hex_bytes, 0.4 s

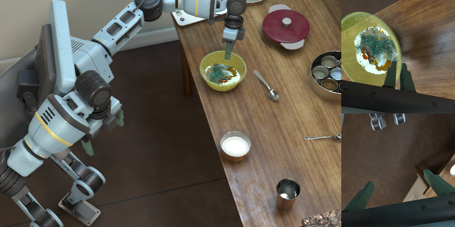R -225 1283 855, 0 100 0, 63 0 78, 110. L 157 1594 1413, -12 94 -33, 28 35 90, 10. Camera 1651, -3 81 59, 100 4 0

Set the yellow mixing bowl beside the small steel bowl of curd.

8008008008008008000007BF6EC6C3800800800F14
